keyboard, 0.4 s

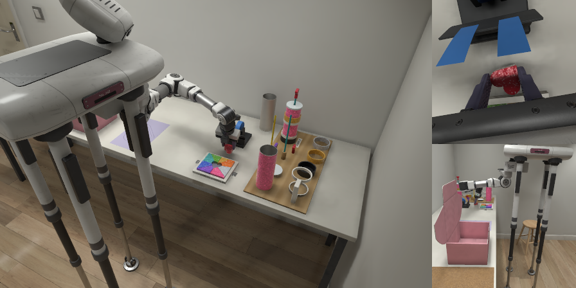R 68 949 1217, 8 96 28, 92 3 -39, 45. Base. Camera 1003, 0 61 79, 100 0 0

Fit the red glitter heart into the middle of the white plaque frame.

> a13 r14 s24 k5 e31 j5 x9
